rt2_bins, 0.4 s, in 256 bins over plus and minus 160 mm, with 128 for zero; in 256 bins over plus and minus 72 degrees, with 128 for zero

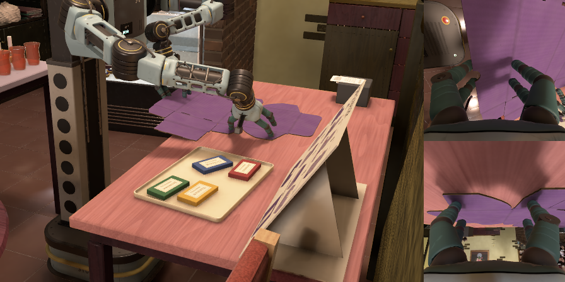R 599 -132 807, -1 67 -74, -100 -1 1, 108, tips 18 -62 131, 19 62 132, -19 62 131, -19 -62 131. L 286 5 817, 34 0 -94, 94 1 34, 58, tips 19 36 131, 19 -39 131, -19 -39 131, -19 35 131. Base. Camera 1004 -1540 1366, -33 86 -39, 93 37 3

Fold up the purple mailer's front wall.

0 128 128 128 128 128 128 12 130 129 128 128 128 128 128 128 128 128 128 128 161 128 199 128 128 128 128 128 130 128 128 128 128 128 128 128 128 130 128 128 128 128
